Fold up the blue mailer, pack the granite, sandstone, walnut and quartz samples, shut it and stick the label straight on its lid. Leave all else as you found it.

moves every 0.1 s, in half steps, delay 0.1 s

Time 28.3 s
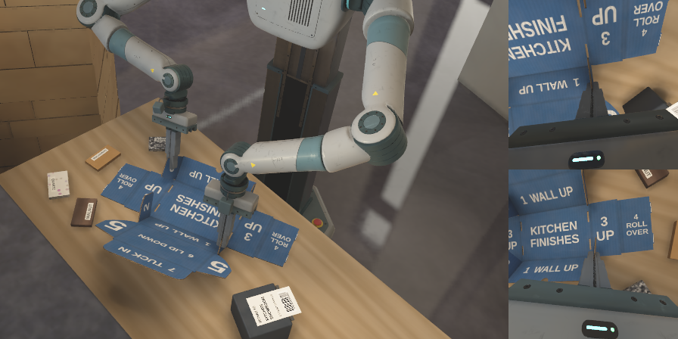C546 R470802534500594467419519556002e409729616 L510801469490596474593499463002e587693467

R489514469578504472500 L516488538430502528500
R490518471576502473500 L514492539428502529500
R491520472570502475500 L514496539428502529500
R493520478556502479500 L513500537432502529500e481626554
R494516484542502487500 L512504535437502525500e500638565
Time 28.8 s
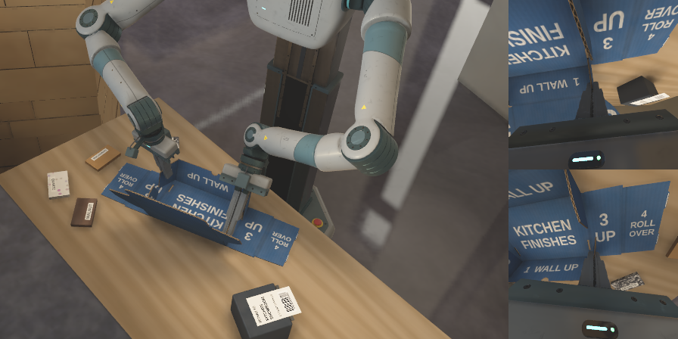C546 R467804528522595522422504563002e416726589 L514799477472566431593500462002e585711474

R497512492524502493500 L512506533445502522500e516632566
L511508527455500519500e524614564
L509506520467500512500e524584549
L506504516480500509500e522556536
Le516532520
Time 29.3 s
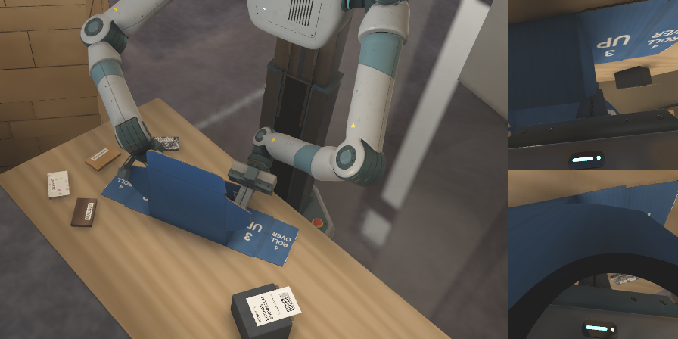C546 R467805526526591532422500563002e419726583 L515800482466540415593500462002e587730483

R503504501499502503513
hold
hold
hold
R501498502498498501500
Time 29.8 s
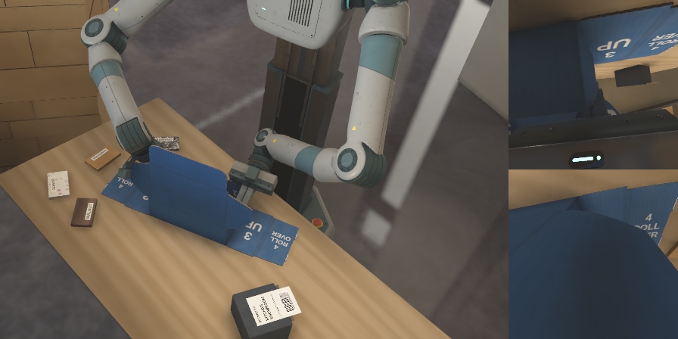C546 R467806526525591531423500564015e420727583 L515800482465537414592501462002e589734486

R508494497487484506500
R516488492476464514500
R524478486467452520500
R526466485466452521500
R505440489471464517500
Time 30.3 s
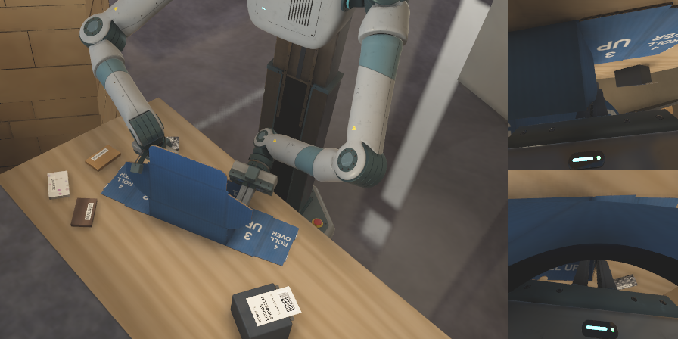C546 R470803525512597522411500546015e419725582 L515800482465537414592501462002e589734486

R472412497476480511500e456448517
R418420507478492510500 L502502499499500498500
R373452516475498510495
R343494514475500510500
R331524503480500509492
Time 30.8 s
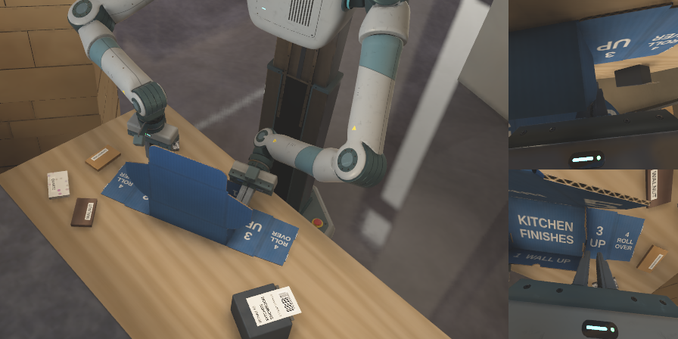C546 R458792525503600507408500538015e411717588 L515800482465537414592500462002e589734486

R332544490
R334556479495500503485
R353576478e496500515
R376594487498500501500
R417596495
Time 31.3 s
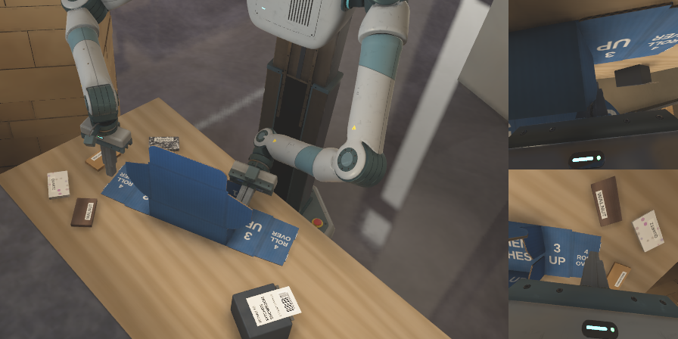C546 R426802523501600501408501538000e404714602 L515800482465537414592500462002e589734486

R454584500
R483556500
hold
hold
hold
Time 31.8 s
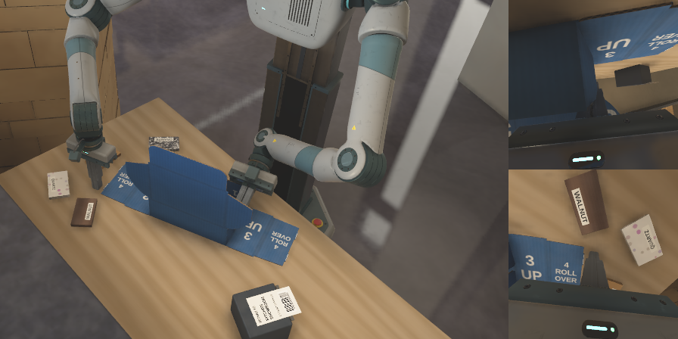C546 R417815522500600500408500538000e406718602 L515800482465537414592500462002e589734486

hold
R512500497
R520500494500498500500
R528500491
R528500491
R523498494
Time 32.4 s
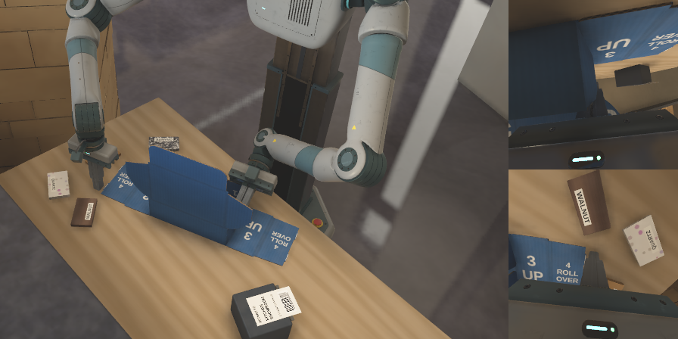C546 R419815522500600500407500537000e407719600 L515800482465537414592500462002e589734486

R513496498
R513486498
R512476497
R514460495
R518448495
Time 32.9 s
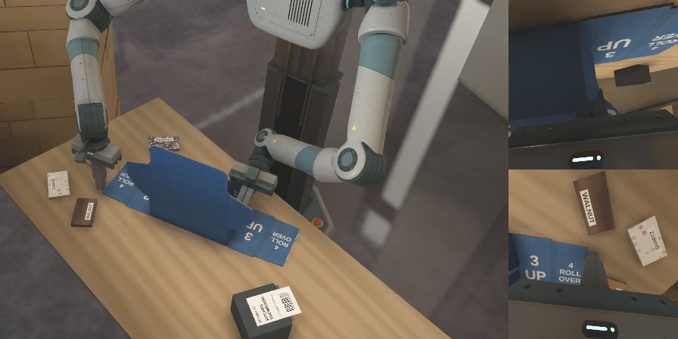C546 R420813521499600500407499537000e406718600 L516800482465537414593500462002e589734486

R525438490
R534432487
R547434483
R558438478e499480474
R567448474
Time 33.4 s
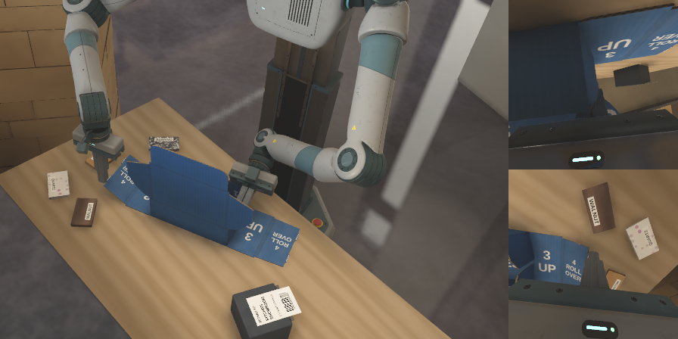C546 R425802520499600500407499537000e405714599 L516800482465537414593500463002e589734486

R564460476
R514482496
R456514520
R417576534496500491500
R414624536493500486500
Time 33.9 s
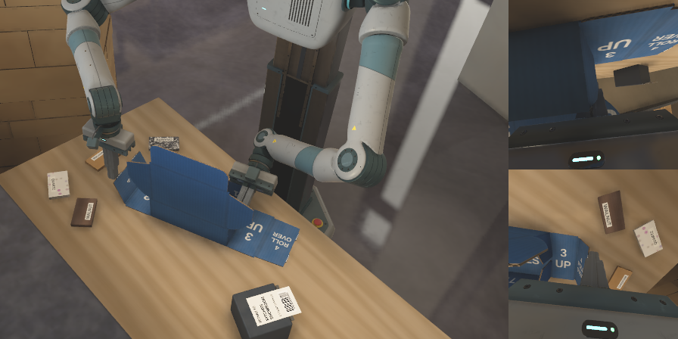C546 R428798518500600500407500537000e404713599 L516800482465537414593500463002e589734486

R451616524490500478500
R492570506488500475500
R522506493484500465500 L501500502
R533464488481500457500e491498530
R540442485479502451500
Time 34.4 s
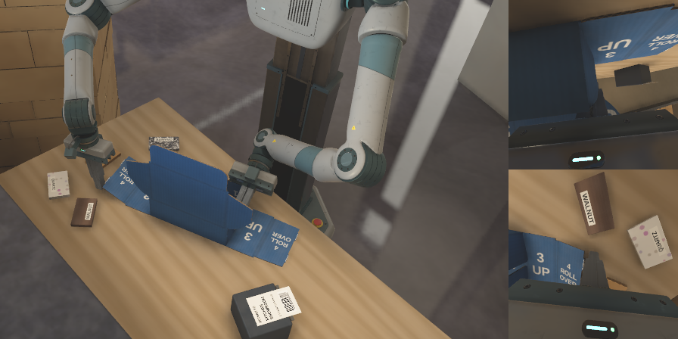C546 R422813521517598493409518536000e405719607 L515800482465537414593500462002e589734486

R547440480478502450500
R558458478481500455500
R563478475484500465500
R561492476484500480500
R556494476479500495500
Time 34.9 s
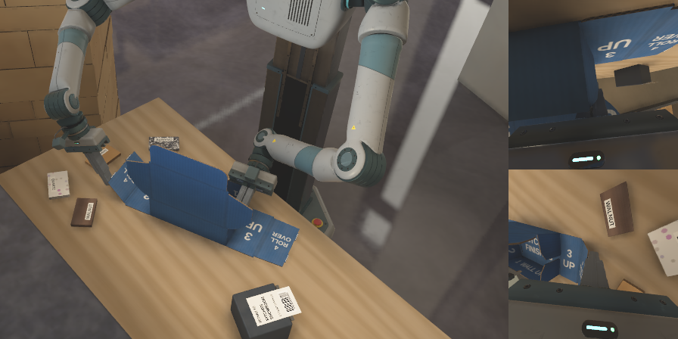C546 R431805517545587481419549532000e405721611 L515800482465537414593500462002e589734486

R553478481476500507500
R553458481471500515500
R562442478470500516500
R570438472471500515513
R572448471478500510500e497496502
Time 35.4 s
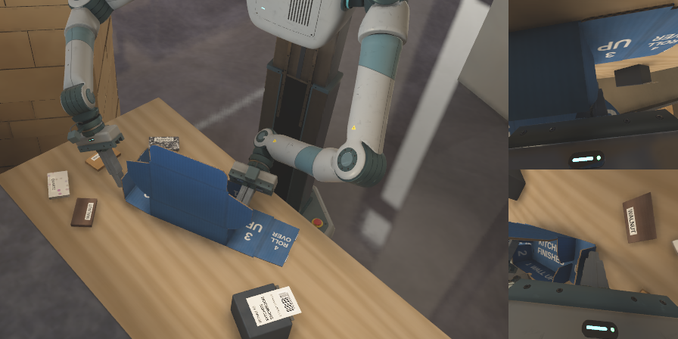C546 R441799513540585467416549524000e404721618 L515800482465537414592500462002e589734486

R568464471486500504532
R569482470496500505500
R574496470503502508522
R575510471510504522500
R573520475515510536506
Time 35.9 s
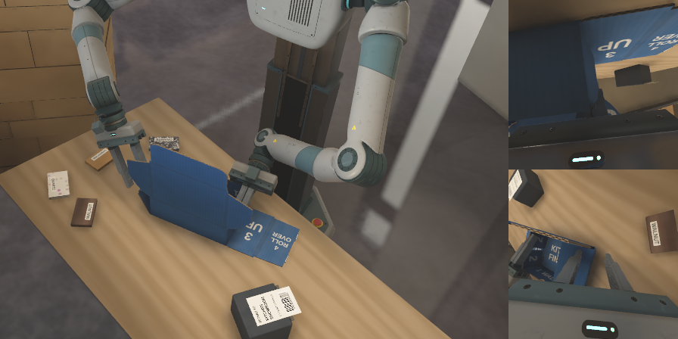C546 R454794507536585461414546522060e406723612 L515800482464537414592500462002e589734486

R564528481513514552500
R552530484506518563491
R535532488490520564500
R518534490474520558491
R501540494460518551500
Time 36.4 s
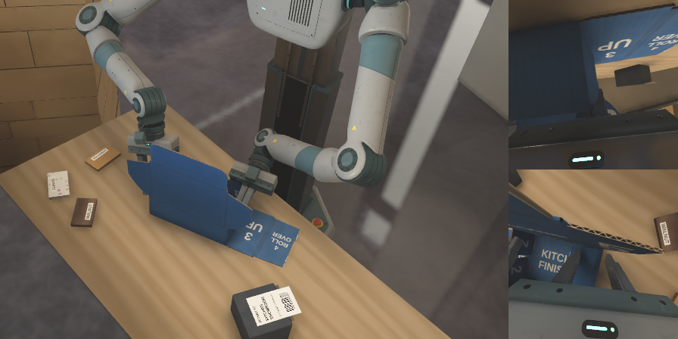C546 R464798503505593464406517531057e414729598 L515800482465537414592500462002e589734486

R492542496453514544494e548572535
R493540497448508537500e543570553
R494536499448504530500e539564561
R497532499452502522500e534556561
R497530502461500517500
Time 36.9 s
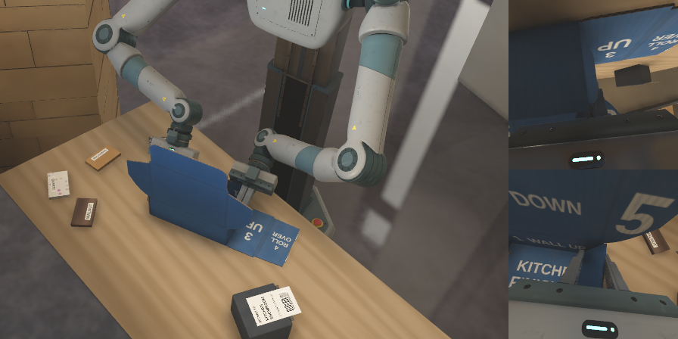C546 R464807502475573437407500537043e424744606 L515800482465537414592500462002e589734486

R498522504472500512497
R498514504481500508500
R493504504495500503500
R487500509504500499500
R483498511508500497500
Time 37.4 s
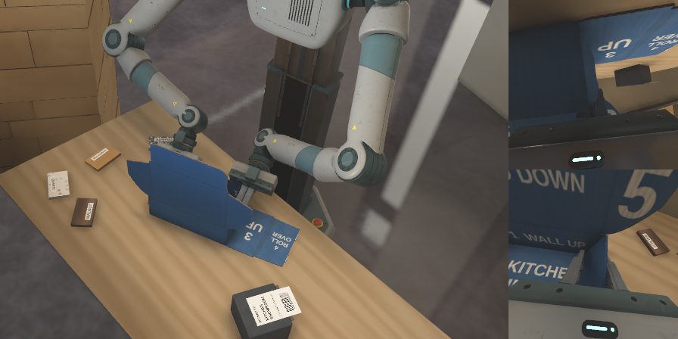C546 R464809502471562427407500537040e427748610 L515800482465537414592500462002e589734486

R481494511508500497469
R484492506
R499490503503498498500
hold
R503492501
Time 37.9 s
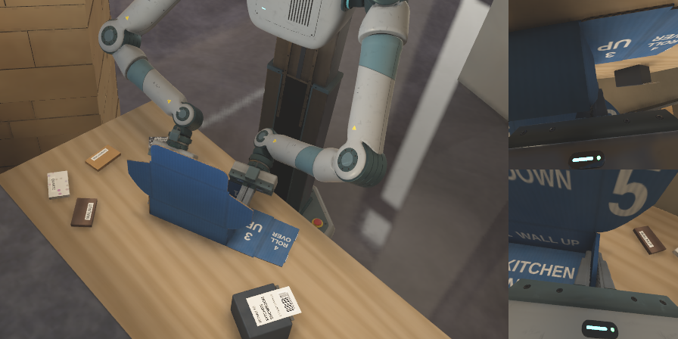C546 R461809503471566430407500538011e424746611 L515800482465537414593501462002e589734486

R503492501502498499497
R503494501
R504494502499498498500
hold
R506496501
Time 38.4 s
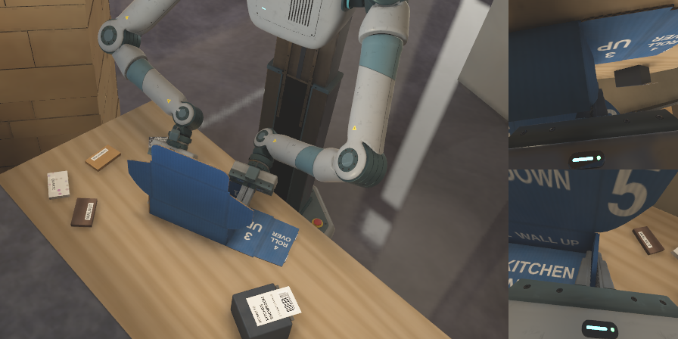C546 R460809503471566431407499538009e424745610 L515800482465537414593501462002e589734486

hold
hold
hold
R504500499494498499500
R506504501488498501500
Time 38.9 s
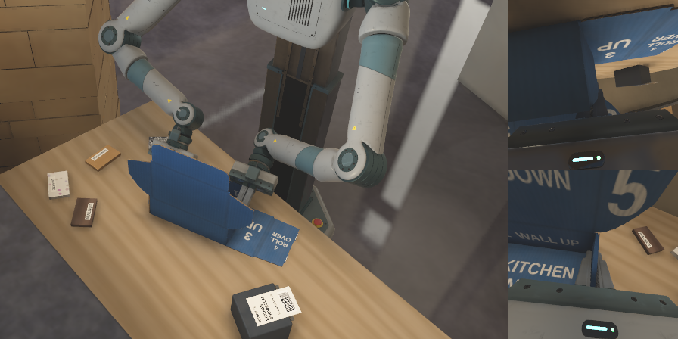C546 R460809503471566431408499538009e424746610 L516800482465537414593501462002e589734486

R506510501481498503500
R504512502476498507500
R504512502475498510500e518522527
R504512502477498508500e517520522
R504516502e515518519
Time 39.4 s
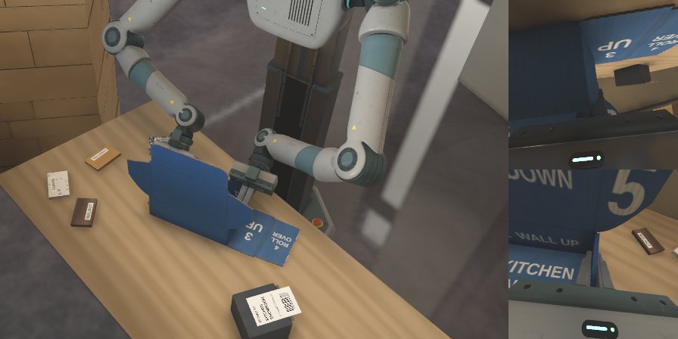C546 R461809503469559426408500538009e426748613 L516800482465536414593500462002e589734486

R504516502483498507525
R501516504485498513500
R496518508483498518500
R490522509486500526500
R486526512486500529500
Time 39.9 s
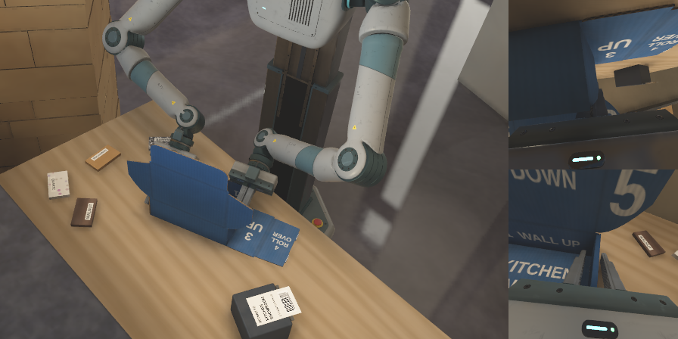C546 R461809502469557424407497537034e426748613 L516800482465537414593500462002e589734486

hold
R489530512486502514500
R495522511499504498500
R499510510512506482500
R504496507519506475500e478476481
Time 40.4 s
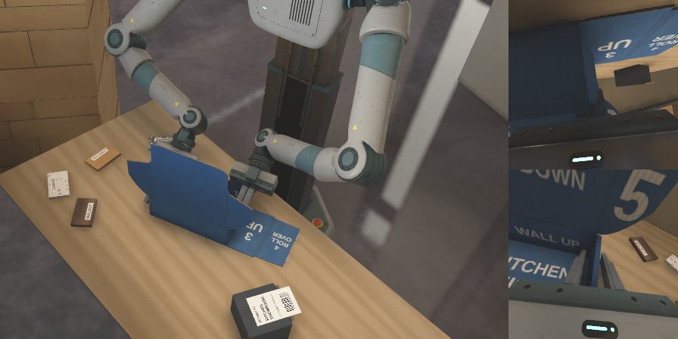C546 R460810503466559426407491535034e426748612 L516800482465537414593500462002e589734486

R504474499519504475500
R505470497514502481500
hold
R506490501
hold
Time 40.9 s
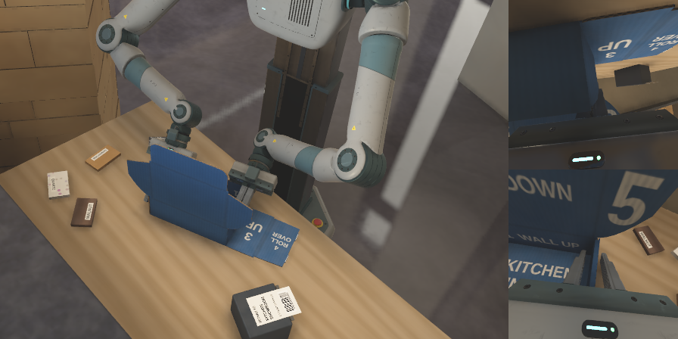C546 R461807503473571435407500537034e423744609 L515800482465537414593500462002e589734486

hold
hold
R501498502500500500466 L501500502500500500511
hold
hold
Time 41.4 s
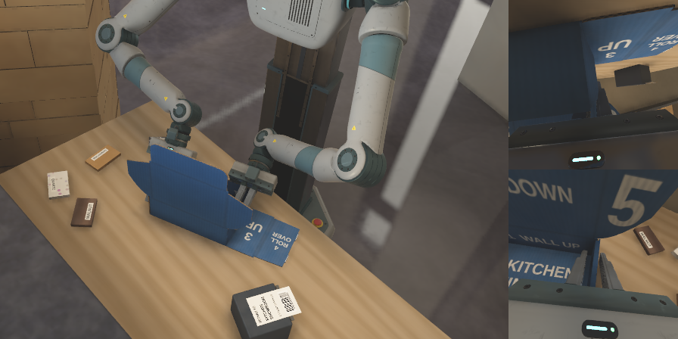C546 R461807503474571434407500537013e423744609 L515800482465537414593500462013e589734486

hold
L503484501507498500507e518496495
L507458500518494502500e542488487
L518444502537480516500e565486485
L533444507554460541500e585494491
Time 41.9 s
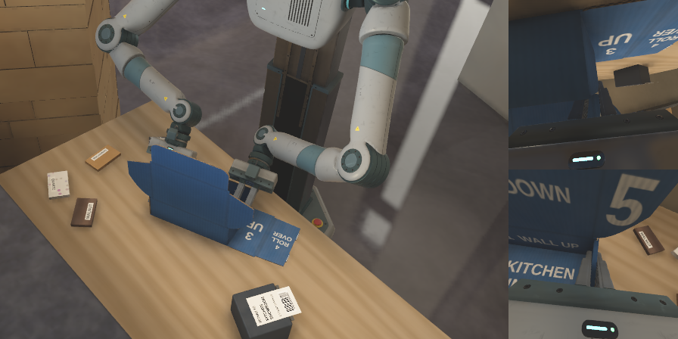C546 R461807503474571435407500537009e423744609 L516796482467543416594504465020e594733485

L550456510567442563500e600508505
L558468511571428577500e612518516
L566476511571420580500e613522525
L568484512569414577500e609522533
L570492511565408572500e598520535
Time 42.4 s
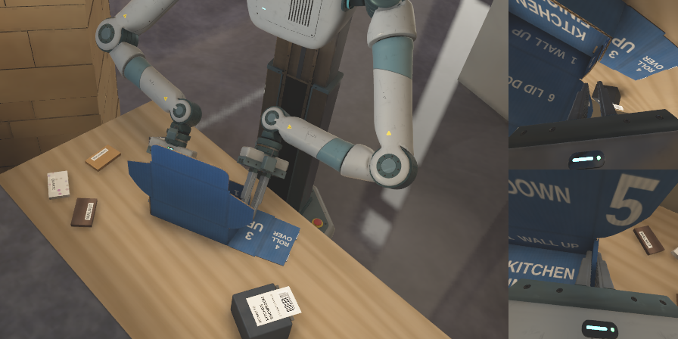C546 R461807503474571434407500537009e422744609 L525790484476565428587548514020e610735486

L574500510564402566500e589514532
L576508509565396560500e583512533
L578514508564392556500e584512535
L576520502561388551497e582510539
L574524491559386545500
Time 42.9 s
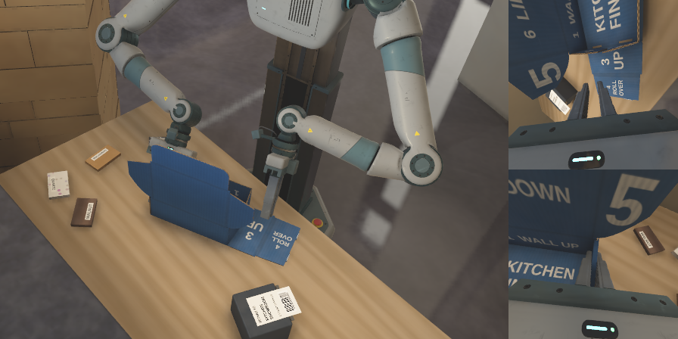C546 R461807503474571434407500537009e422744609 L541791486486587452520550584017e631738494

L569530473555382538494
L562534453552378528500
L557540435549376520496
L551542422549374513500
L547556420546378508495
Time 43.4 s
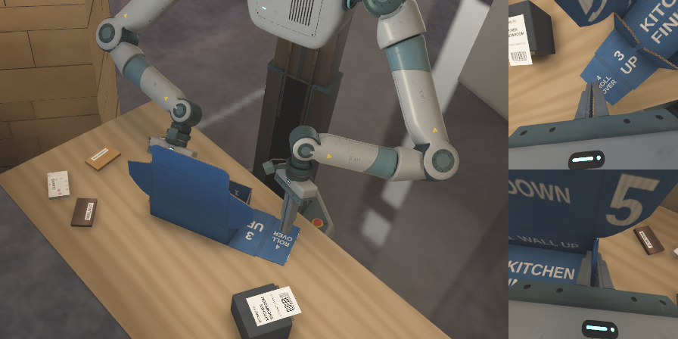C546 R461807503474571434407500537009e423744609 L553799476497598479441515579004e639740500

L542572426541390506500
L532584444532414505500
L521582467
L510566486507476500500
L503540498
